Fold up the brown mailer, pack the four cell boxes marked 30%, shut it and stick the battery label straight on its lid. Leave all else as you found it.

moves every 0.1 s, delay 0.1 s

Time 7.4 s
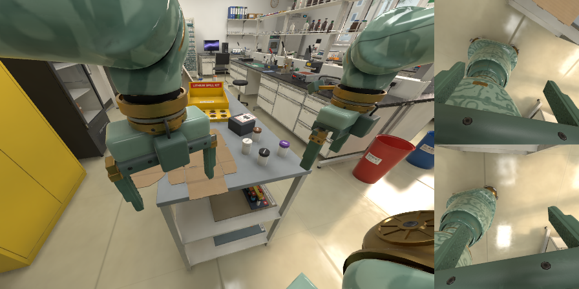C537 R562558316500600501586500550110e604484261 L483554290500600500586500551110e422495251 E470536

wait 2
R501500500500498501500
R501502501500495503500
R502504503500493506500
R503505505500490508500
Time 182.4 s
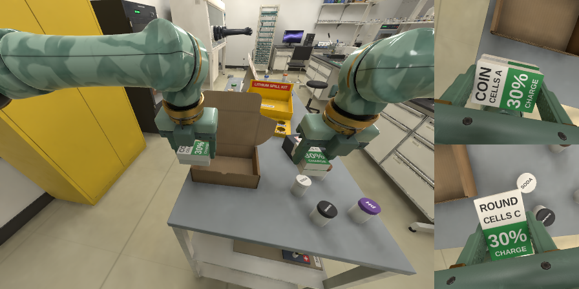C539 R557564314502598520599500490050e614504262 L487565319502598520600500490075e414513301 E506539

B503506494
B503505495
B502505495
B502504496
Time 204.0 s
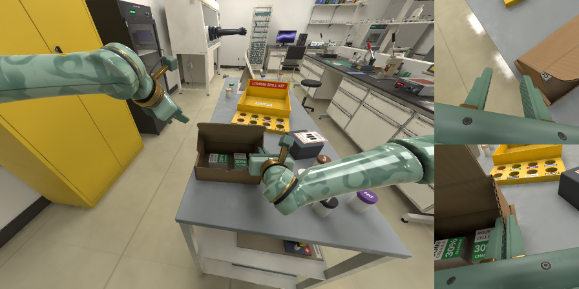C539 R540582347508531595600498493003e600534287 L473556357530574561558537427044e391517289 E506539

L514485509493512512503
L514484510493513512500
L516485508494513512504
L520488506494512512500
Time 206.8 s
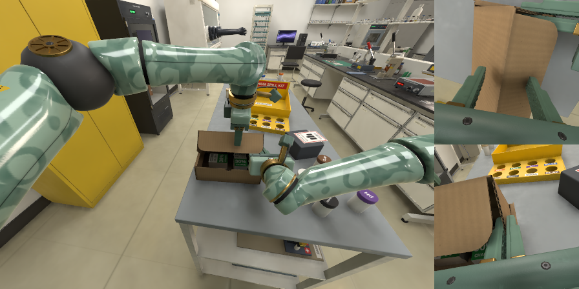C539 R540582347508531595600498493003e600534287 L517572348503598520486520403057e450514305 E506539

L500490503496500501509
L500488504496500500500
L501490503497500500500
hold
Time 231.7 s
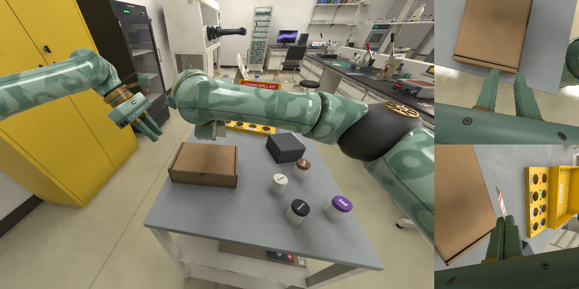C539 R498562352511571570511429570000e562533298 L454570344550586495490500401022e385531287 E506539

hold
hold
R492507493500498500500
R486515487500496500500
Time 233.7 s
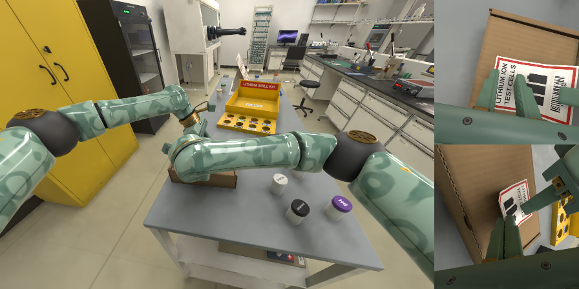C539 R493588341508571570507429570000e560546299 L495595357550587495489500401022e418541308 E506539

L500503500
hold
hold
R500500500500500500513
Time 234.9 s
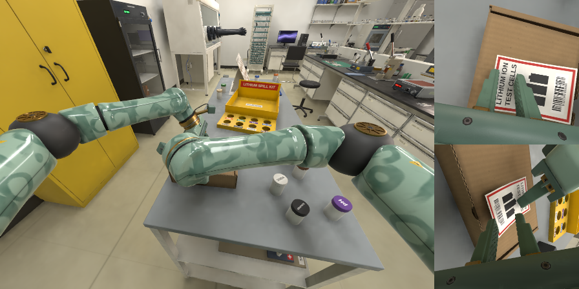C539 R494581335507570571507429570025e561541299 L495596358550586495489501401022e418542308 E506539

R540482493 L500493499
R542490491499500500508 L499490488
R542492489e541497490 L496493467e476490491
R542492488500501499509e541498487 L495498460e472491490
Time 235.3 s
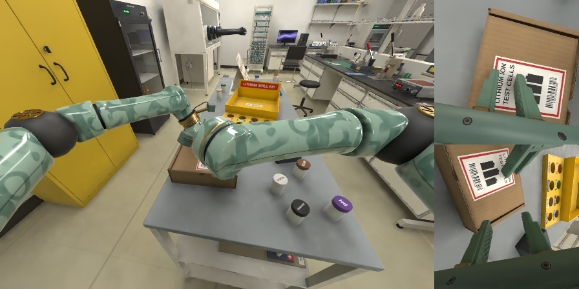C539 R510573331507571570508429570042e577534296 L495594355550587495489500401022e416540307 E506539

R542493489500501499500 L496500470
R543494490500500500509 L498504484
R543493490 L500506494
R533494491 L500508498
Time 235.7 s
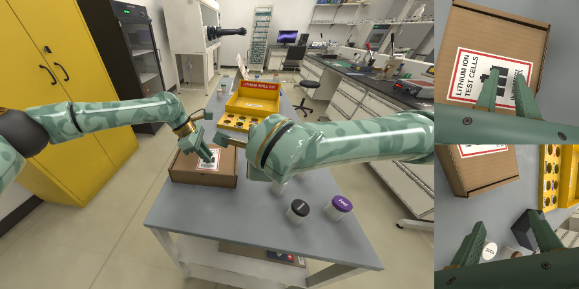C539 R528569326507570571507429570060e596533289 L493594343550586495489501401022e407538304 E506539

R516497495499501499500 L500507499
L499505500
hold
L497494500
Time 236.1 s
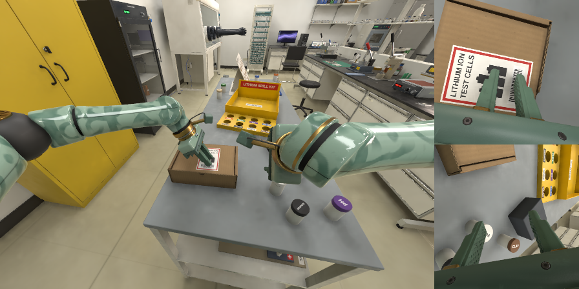C539 R536568324507571570507429570060e604533285 L494596343551586495489501401022e407540304 E506539

L494478500
L486469499500500500508
L472474498
L460480499500500500510
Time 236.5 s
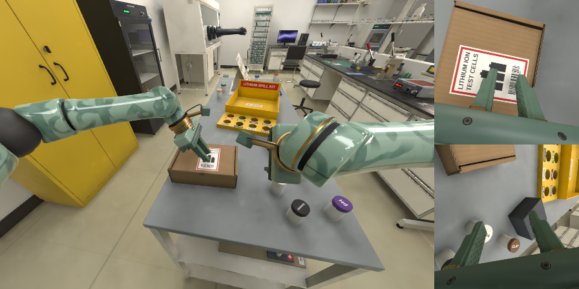C539 R536568324508571570507429571060e604533284 L490588342550586495489501401030e404536302 E506539

L452482500e470493480
L448483500500501500510e471491478
L447482499e473496478
L447482499499500501510e475497477
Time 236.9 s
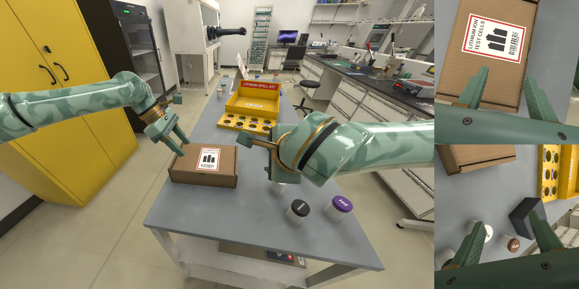C539 R536568324508571570507429571060e604533284 L470580342550586495489501401050e391533294 E506539

L447483500
L460486500500500500500
L481494499
hold
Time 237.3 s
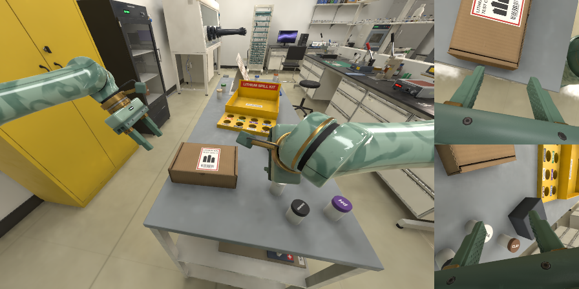C539 R536568324508571570507429571060e604533285 L449573342550586495490500401060e382532285 E506539

hold
hold
hold
hold
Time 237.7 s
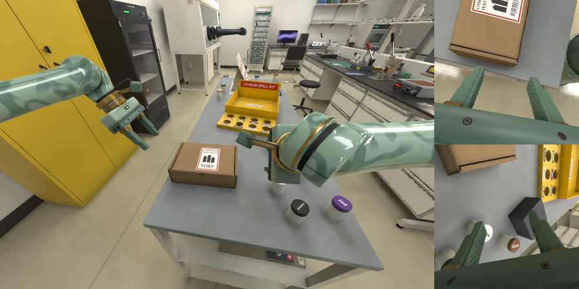C539 R536568324508571570507429571060e604533285 L448573342550586495490500401060e382532284 E506539

hold
hold
hold
hold
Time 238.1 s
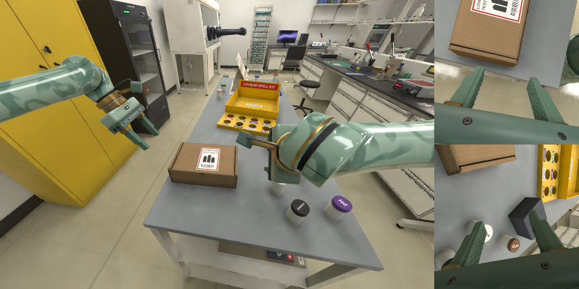C539 R536568324508571570507429571060e604533285 L448573342550586495490500401060e382532284 E506539

hold
hold
hold
hold
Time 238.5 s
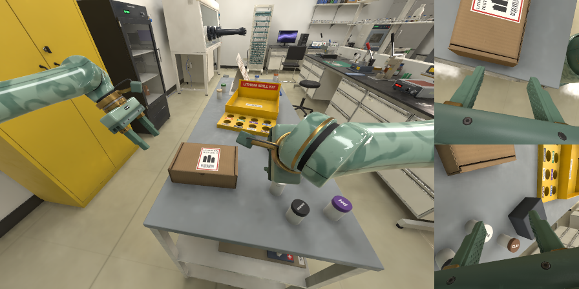C539 R536568324508571570507429571060e604533285 L448573342550586495490500401060e382532284 E506539

done
